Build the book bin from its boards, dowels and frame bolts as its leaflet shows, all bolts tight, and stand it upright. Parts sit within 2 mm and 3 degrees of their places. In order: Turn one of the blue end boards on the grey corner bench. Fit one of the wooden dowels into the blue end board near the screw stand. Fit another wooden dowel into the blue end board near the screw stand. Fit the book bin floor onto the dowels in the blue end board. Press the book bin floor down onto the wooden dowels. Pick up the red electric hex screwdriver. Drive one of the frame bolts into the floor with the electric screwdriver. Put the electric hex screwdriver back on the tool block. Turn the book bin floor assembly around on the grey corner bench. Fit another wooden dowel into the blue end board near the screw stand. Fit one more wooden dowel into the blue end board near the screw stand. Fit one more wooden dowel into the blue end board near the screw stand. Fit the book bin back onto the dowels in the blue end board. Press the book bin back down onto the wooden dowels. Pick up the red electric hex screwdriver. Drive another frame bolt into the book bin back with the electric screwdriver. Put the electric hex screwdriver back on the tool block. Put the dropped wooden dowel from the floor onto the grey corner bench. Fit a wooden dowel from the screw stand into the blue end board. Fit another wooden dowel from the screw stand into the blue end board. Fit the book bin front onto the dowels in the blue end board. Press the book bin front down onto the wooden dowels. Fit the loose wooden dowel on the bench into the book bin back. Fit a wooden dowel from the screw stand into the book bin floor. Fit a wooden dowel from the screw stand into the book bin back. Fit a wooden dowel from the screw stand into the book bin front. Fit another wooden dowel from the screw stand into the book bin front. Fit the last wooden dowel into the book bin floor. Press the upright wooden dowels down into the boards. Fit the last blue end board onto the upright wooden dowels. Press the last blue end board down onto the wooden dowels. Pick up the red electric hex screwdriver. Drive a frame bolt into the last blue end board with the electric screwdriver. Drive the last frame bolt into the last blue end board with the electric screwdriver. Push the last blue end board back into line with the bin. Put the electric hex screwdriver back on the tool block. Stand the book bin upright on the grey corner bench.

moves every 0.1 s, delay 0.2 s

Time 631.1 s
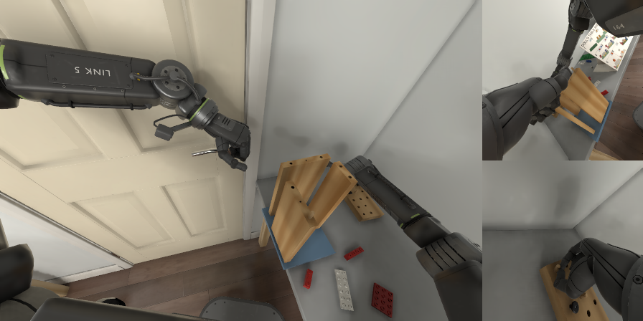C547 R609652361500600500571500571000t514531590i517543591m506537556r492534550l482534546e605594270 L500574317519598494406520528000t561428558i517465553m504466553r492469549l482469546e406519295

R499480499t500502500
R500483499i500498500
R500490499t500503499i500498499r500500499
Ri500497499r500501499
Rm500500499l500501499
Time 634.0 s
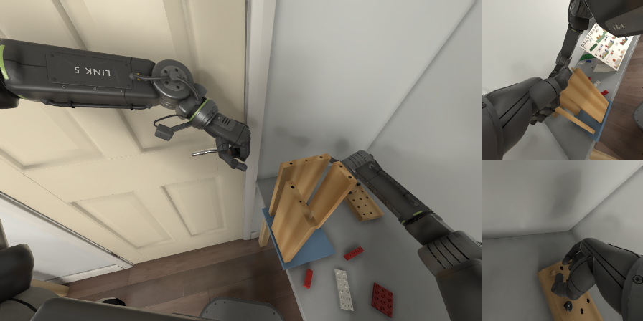C547 R608647362500600500573500569010t514524591i514556592m506536562r491533556l482533550e605593270 L500574317519598494406520528000t561428558i517465553m504466553r492469549l482469546e406519295

R499512499
R499509499
R499507499
hold
hold
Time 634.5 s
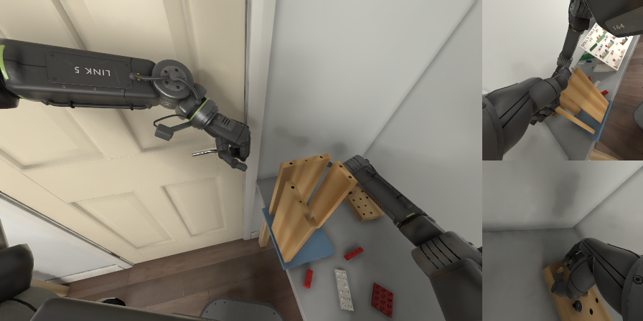C547 R608653361500600500573500569010t514524591i514556592m506536562r491533556l482533550e603595271 L500574317519598494406520528000t561428558i517465553m504466553r492469549l482469546e406519295

hold
hold
Rt500505500i500495500
hold
Ri501495500
Ri501495500
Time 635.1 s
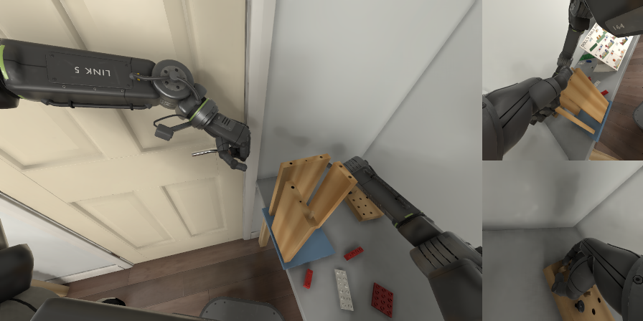C547 R608654362500600500573500569007t514526591i515553592m506536562r491533556l482533550e603596271 L500574317519598494406520528000t561428558i517465553m504466553r492469549l482469546e406519295

Ri501495500
Rt500501500i500495500
Rt500503500i500495500
Rt501500499i500499499
Rt501503498i501497498r500500499l501500499
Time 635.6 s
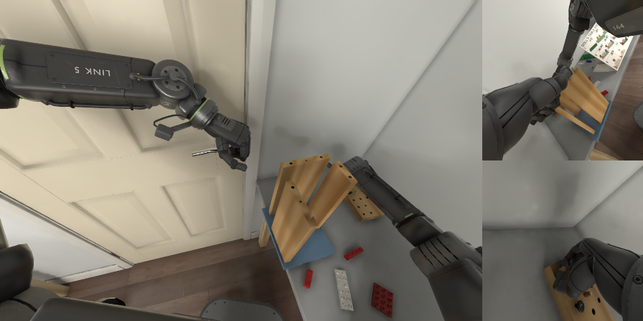C547 R608654362500600500573500569000t514529591i515547592m506536562r491533556l482533550e603596271 L500574317519598494406520528000t561428558i517465553m504466553r492469549l482469546e406519295

Rt501506496i501494496m500500498r500500497l501500498
Rt501507496i502493496m500500497
Rl501500498
Rt500507497i501492496m500500497r500500498l501500498
Rm500500497r500500498
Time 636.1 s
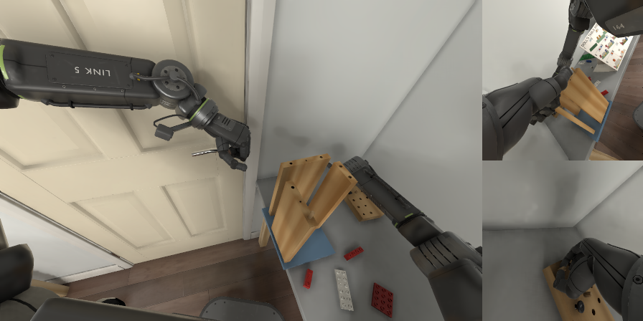C547 R608654361500600500573500569000t515530590i517546592m506536560r491533553l482533549e603596271 L500574317519598494406520528000t561428558i517465553m504466553r492469549l482469546e406519295

Rr500500498l500500498
Rt501507497m500500497r500500498l500500498
hold
Rm500500497r500500498l500501498
hold
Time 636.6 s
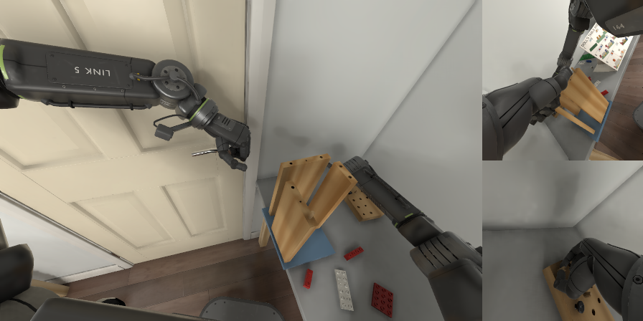C547 R608654362500600500573500569000t514530590i516546592m506536556r492533551l482533546e603596271 L500574317519598494406520528000t561428558i517465553m504466553r492469549l482469546e406519295

R500498499
R500496499m500501499r500501499l500501499
R500495499
R499494499
R499495499
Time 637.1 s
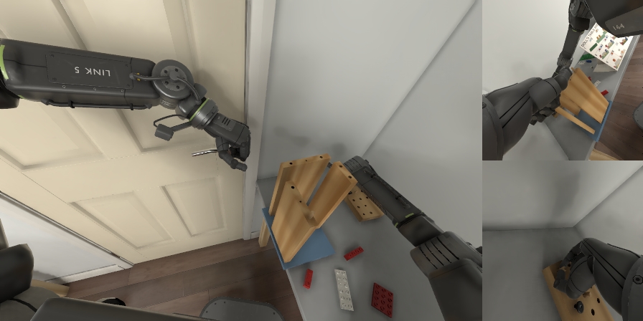C547 R608653361500600500573500569000t514530590i516545592m506536553r492533549l482534544e603595271 L500574317519598494406520528000t561428558i517465553m504466553r492469549l482469546e406519295

Rm500501500r500501499l500501499
hold
hold
hold
Ri502492495r500501499
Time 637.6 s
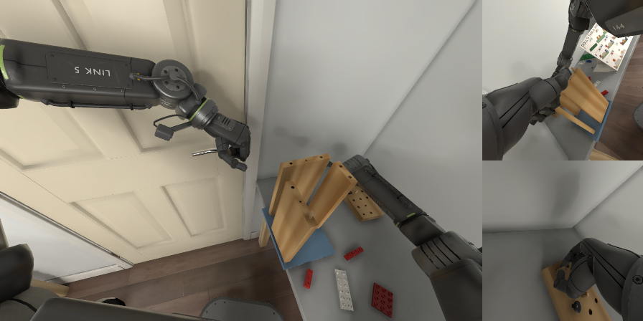C547 R608652361500600500573500568000t514530590i516545592m506538553r492535548l481535543e603595271 L500574317519598494406520528000t561428558i517465553m504466553r492469549l482469546e406519295

hold
hold
hold
Rt502505498i498494496
Rt502503499i497496497
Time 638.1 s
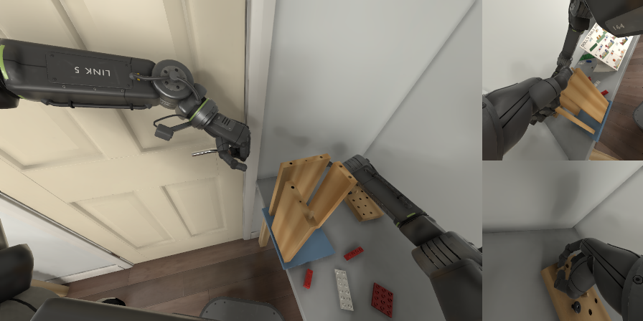C547 R608652362500600500573500569000t514530590i520545592m506538553r492536547l481535543e603595271 L500574317519598494406520528000t561428558i517465553m504466553r492469549l482469546e406519295

Rt502502500m500499501r500500501l501499501
Ri498496497m500499502r500500502
Ri500497498l501499502
R500498499m500500502
R500496499i501498499r500499502
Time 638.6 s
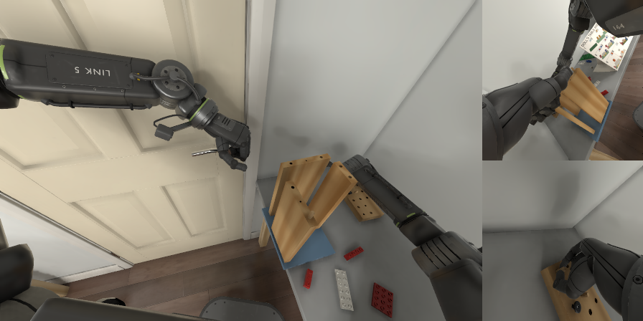C547 R608652362500600500573500569000t515529591i516545592m506537554r492536548l482535543e603595271 L500574317519598494406520528000t561428558i517465553m504466553r492469549l482469546e406519295

R500493499m500500502l500500501
R500491499
R500489499i500497498
R499487499
R499484499
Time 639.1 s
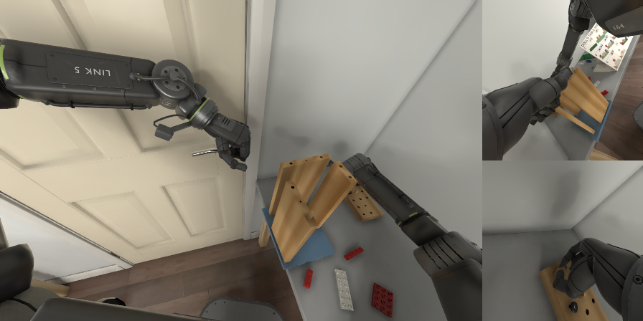C547 R608650362500600500573500568000t515529591i516546592m506537557r492535550l482534545e604595271 L500574317519598494406520528000t561428558i517465553m504466553r492469549l482469546e406519295

R500482499
R500486499
hold
hold
hold
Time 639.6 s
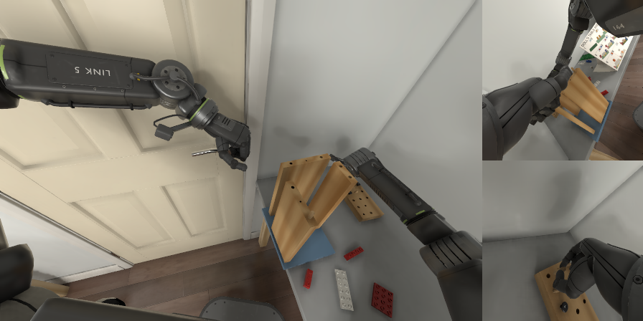C547 R608644362500600500573500569000t515529591i516546592m506537557r492535550l482534545e606593270 L500574317519598494406520528000t561428558i517465553m504466553r492469549l482469546e406519295

hold
R494483494498493501500
R489466488496486502500
R491453478496481504500e528477482
R494449473497481506500e533468477
R491447483501481507500e527468482
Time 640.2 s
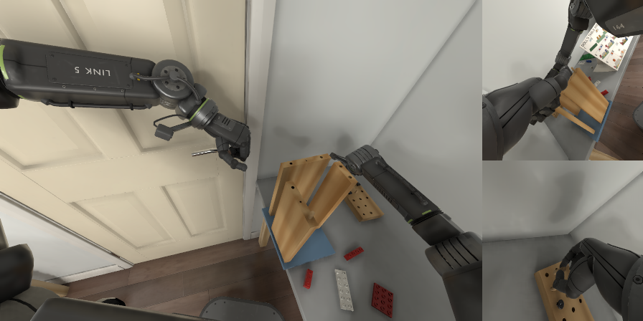C547 R607639360499600498568502573000t515529591i516546592m506537557r492535550l482534545e608591269 L500574317519598494406520528000t561428558i517465553m504466553r492469549l482469546e406519295

R484446500506482506500t500503498e515476493
R476447514510482503500t500504498i500496498m500500499e505485503
R470448520512483501500t500505498r499501499l500500499e499490510
R464450521512483500500i501495498m500500498e495493514
R460452518512483500500r500501498e493494516
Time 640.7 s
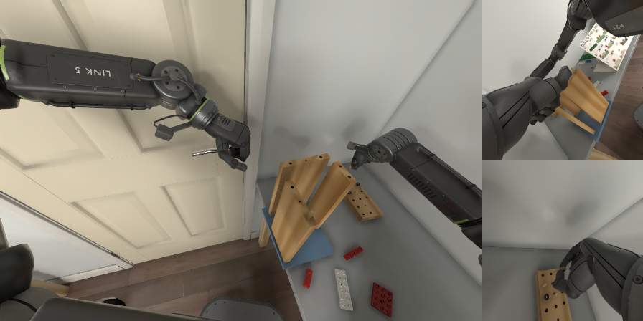C547 R601617357493600501545503589000t515529590i516546592m506537557r492535550l482534545e617580263 L500574317519598494406520528000t561428558i517465553m504466553r492469549l482469546e406519295

R457455514511483499500e492493517
R454456509510483498500
R450459504508483498500
R448462499506482498500
R446466493504482498500e492488517
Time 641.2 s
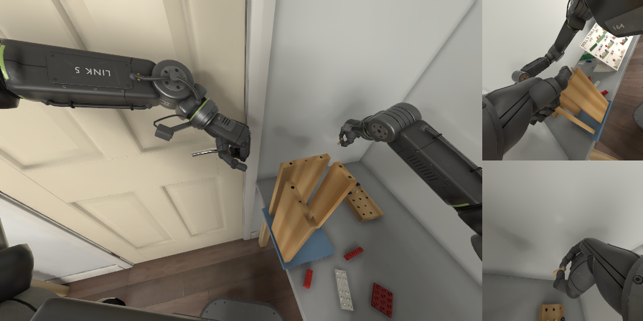C547 R586598364492599515523488596000t514529591i516545592m506537555r492536548l482534544e615577269 L500574317519598494406520528000t561428558i517465553m504466553r492469549l482469546e406519295

R445469486503482498500e495481515
R446474478501482497500e499473512
R447479471499481497500e501468509
R450485464497481496500e503465506
R453490458494482496500e503464504
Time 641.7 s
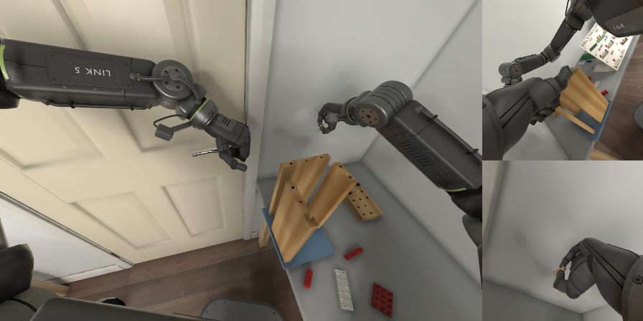C547 R561582361491598520494480598000t514530591i516545592m506537555r492536548l482534544e613570276 L500574317519598494406520528000t561428558i517465553m504466553r492469549l482469546e407519295

R458496453492483495500e500467504
R463499450491483494500e501467502
R471502451491485494500e501468499 Le501498501
R478504455491487495500e501472498
R485504464492490496500e501480498
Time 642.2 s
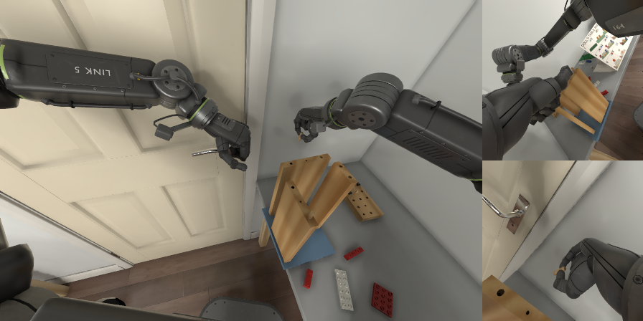C547 R541578344494599511467488593000t514530591i516545592m506537555r492536548l482534544e613556278 L500574317519598494406520528000t561428558i517465553m504466553r492469549l482469546e407519295

R490503474494493497500e499483499
R495502485496496498500
hold
R499500497
Rt501503499i501496497
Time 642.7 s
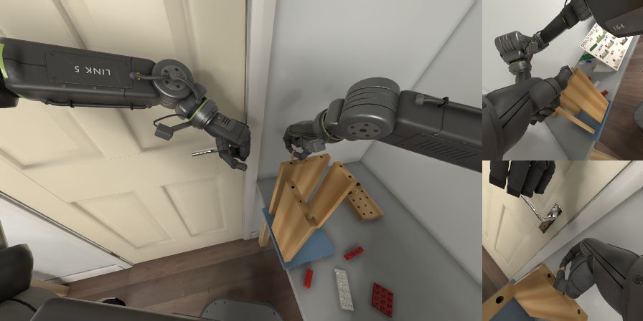C547 R534579329500600501453499588000t514530591i516545592m506537555r492536548l482534544e614546277 L500574317519598494406520528000t561428558i517465553m504466553r492469549l482469546e407519295

Rt501502499m500500501r500499501
Ri500497498m500500502r500499502l500500501
hold
R501501499
R501504498502500501500
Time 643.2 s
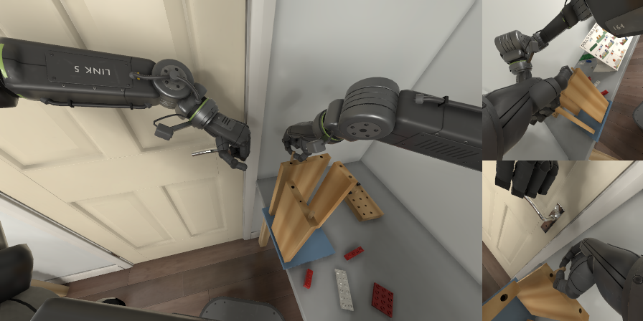C547 R534579329500600500453500588000t515529591i516545592m506537555r492535549l482534544e613546277 L500574317519598494406520528000t561428558i517465553m504466553r492469549l482469546e407519295

R501506498
R501506498502500501500
R500505498
R500505499
R499505499
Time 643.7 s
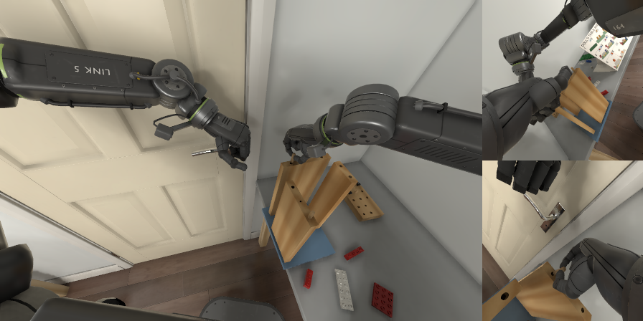C547 R534581329499600502453498588000t515529591i516545592m506537556r492535550l482534545e614547276 L500574317519598494406520528000t561428558i517465553m504466553r492469549l482469546e407519295

R499505499
hold
R500502499
hold
hold
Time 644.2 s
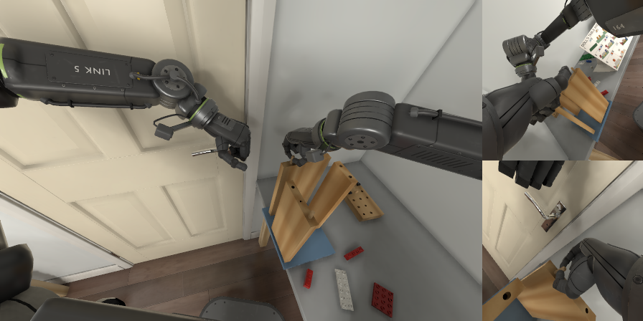C547 R534583329499600502453498588000t515529590i516545591m506537556r492535550l482534545e615548276 L500574317519598494406520528000t561428558i517465553m504466553r492469549l482469546e407519295

Rt500504499
Ri501496498
Rt500506498i501495497
Rt501510496i502491495m500500499r500500499
Rt502515492i503487491l501500499
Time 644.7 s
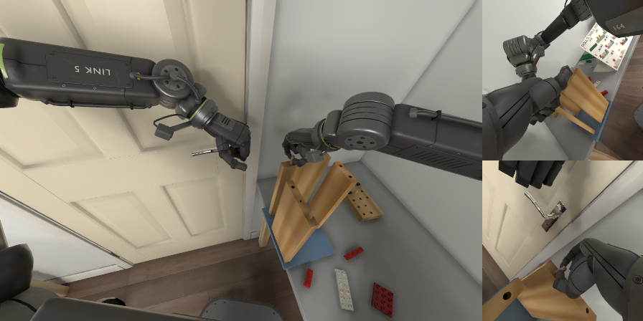C547 R534584329499600502453498588000t515529590i516545591m506537556r492535550l482534545e615548276 L500574317519598494406520528000t561428558i517465553m504466553r492469549l482469546e407519295

R500502499t502515492i503486491m500500498r500501498
R500503499m500500498l500501498
R500505499r500501498
R500507499m500501498
R500508499
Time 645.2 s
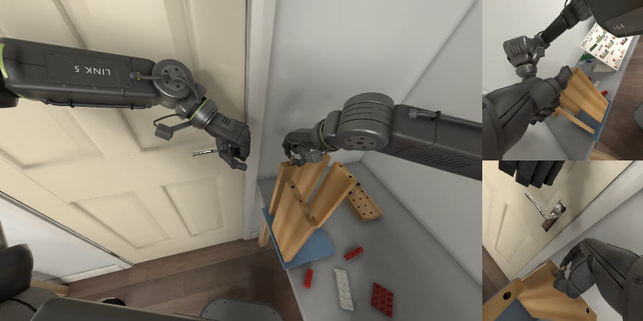C547 R534584329499600502453498588000t515529590i516545591m506537555r492535549l482534544e615548276 L500574317519598494406520528000t561428558i517465553m504466553r492469549l482469546e407519295

R500509499
hold
hold
hold
R500503499t501512494i502488493
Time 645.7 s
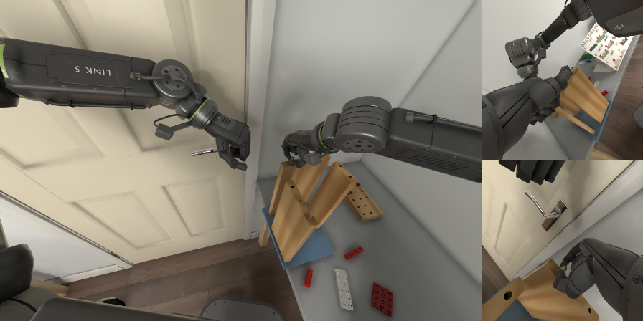C547 R534585329499600503453497588000t515529590i516545591m506538553r492536547l482535543e615549277 L500574317519598494406520528000t561428558i517465553m504466553r492469549l482469546e407519295

R500500499t500505498i501495498
R500497499t500499500i500501500
R500492499
R500478499t500498500i499502500
R502466501500501500500t500498500i499502500
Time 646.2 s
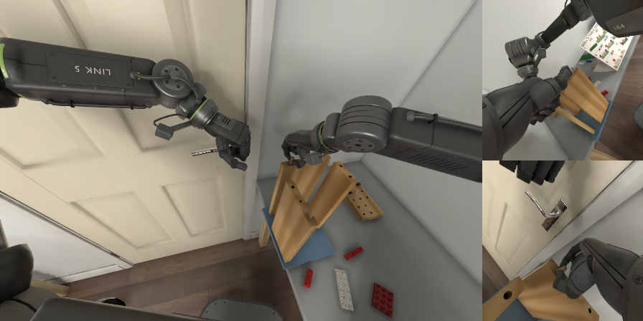C547 R534585329499600502453498588000t515529590i516545591m506538553r492536547l482535543e615549276 L500574317519598494406520528000t561428558i517465553m504466553r492469549l482469546e407519295

R514469513501507500500t500495500i499506500m500500501r500500501l500500501
R527482526501514501500i499508500m500499504l500499503e503492495
R539494534501519501500t500498500m500498506r500498505l501498504
R546500535501520500500m500499506r500499504l500499503
R550502531501520500500m499500505r500499502
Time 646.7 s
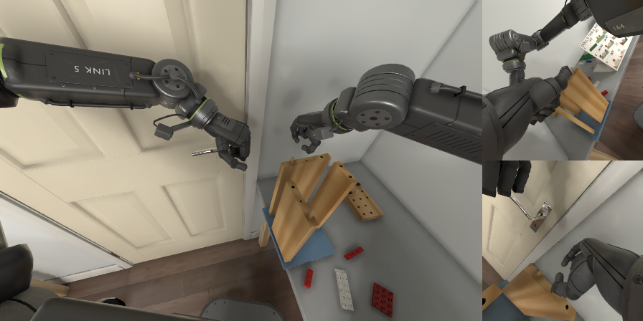C547 R540575335499600503462497592009t515523590i515553591m506537555r492536548l481535545e615545276 L500574317519598494406520528000t561428558i517465553m504466553r492469549l482469546e407519295

R552504527501520500500i500501500m499500504r500500502l500500501
R554507522500519500500t500499500l500500501
R555511518499518499500
R556515513499517499500r500500502l500500501e509505486
R556518509498517500500r500499502l501499502e510506484
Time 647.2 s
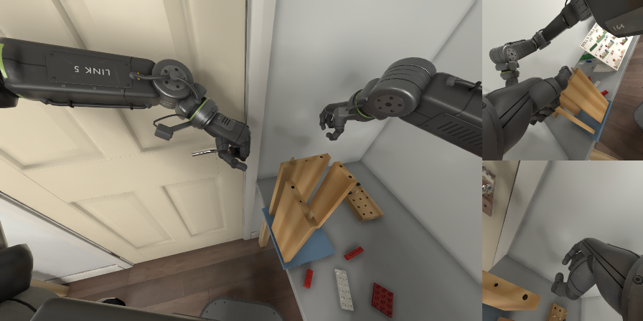C547 R562577347498600503490497599010t515524590i515556591m505536562r492534553l482534548e618546271 L500574317519598494406520528000t561428558i517465553m504466553r492469549l482469546e407519295

R555523504498516501500e510507483
R552528502497515501500
R549533501497515501500
R546536503496515501500
R542540505497516501500
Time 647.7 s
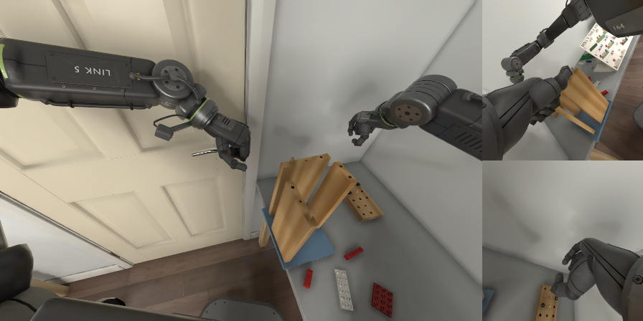C547 R583585351498600500512500599010t515523590i515556591m505536562r492533555l482533550e622550264 L500574317519598494406520528000t561428558i517465553m504466553r492469549l482469546e407519295

R538543509497517501500
R535545512498519501500
R532546514499519500500
R530547516500520500500e490515517
R528548516500521499500e487514521
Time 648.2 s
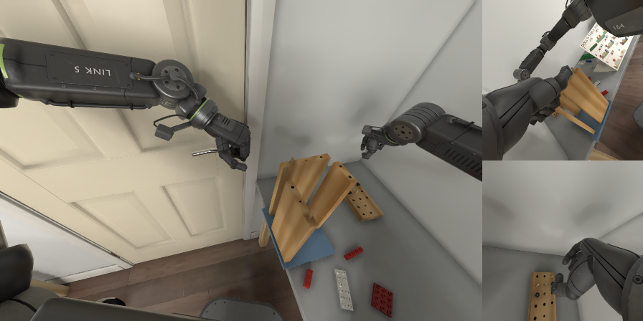C547 R603605355494600495539507592010t515523590i515556591m505536562r492533555l482533550e623556263 L500574317519598494406520528000t561428558i517465553m504466553r492469549l482469546e406519295

R526549516501521498500
R523550514501521498500
R521550512502521497500
R520550509502521496500
R516546506502519495500
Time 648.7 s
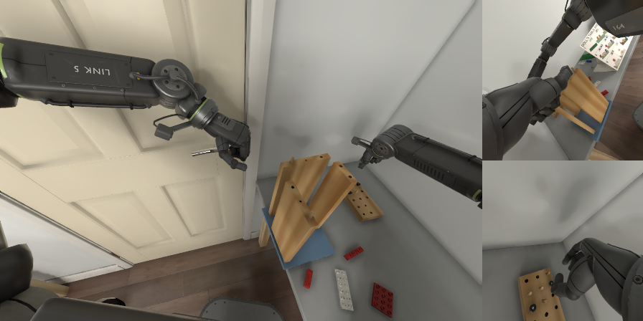C547 R614624361494600496563507578010t515523590i515556591m505536562r492533555l482533550e618562271 L500574317519598494406520528000t561428558i517465553m504466553r492469549l482469546e407519295

R513539503502516495500
R508530501502512496500
R505522500501509497500
R502512500
R501505500
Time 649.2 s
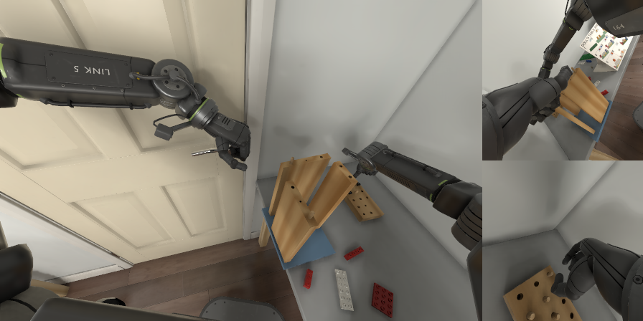C547 R622644364499600499582502557010t515523590i515556591m505536562r492533555l482533550e609572279 L500574317519598494406520528000t561428558i517465553m504466553r492469549l482469546e407519295

hold
hold
hold
R499507499501501500500
R499514499
R499516499
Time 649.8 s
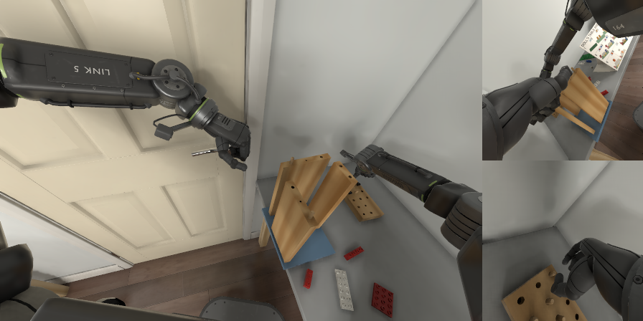C547 R623647364500600499584501555010t515523590i515556591m505536562r492533555l482533550e607574280 L500574317519598494406520528000t561428558i517465553m504466553r492469549l482469546e407519295

R499512499501500499500
R499508499
R500506498
hold
hold
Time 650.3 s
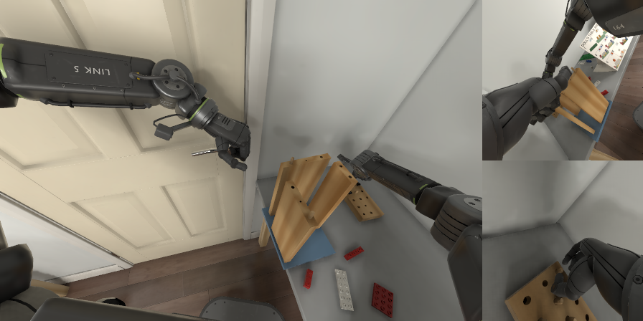C547 R623652364500600501584500554010t515523590i515556591m505536562r492533555l482533550e605578281 L500574317519598494406520528000t561428558i517465553m504466553r492469549l482469546e407519295

R499500499
hold
hold
Rt500503500i500497500
Rt500505500i500495500
hold
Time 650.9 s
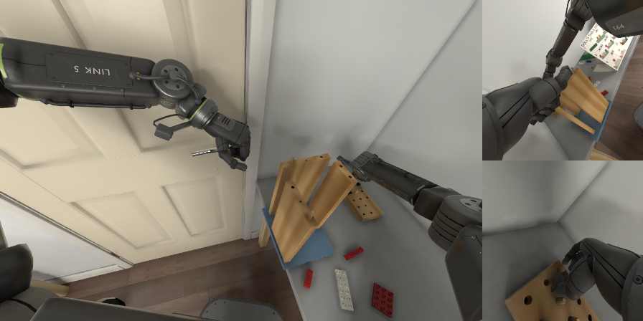C547 R623654364500600501584499554010t515523590i515556591m505536562r492533555l482533550e604578281 L500574317519598494406520528000t561428558i517465553m504466553r492469549l482469546e407519295

Ri501495500
Ri501495500
Rt500501500i501495500
Rt500501500i500495500
Rt500503500i500495500
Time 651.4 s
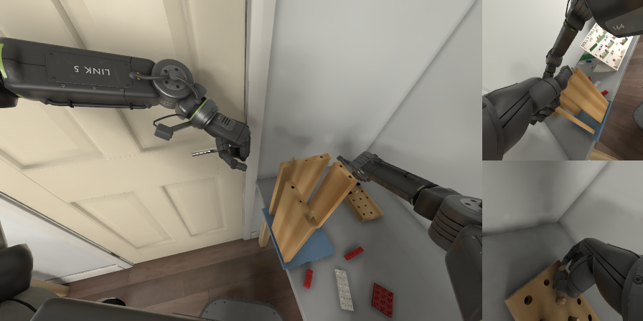C547 R623654364500600501584499554002t515528590i516549592m505536562r492533555l482533550e604578281 L500574317519598494406520528000t561428558i517465553m504466553r492469549l482469546e407519295

Rt500501500i500497500
Rt500502499i500498498
Rt501504497i501496496m500500498r500501498l500500498
Rt501506497i502494496m500500497r500500497
Ri501494497
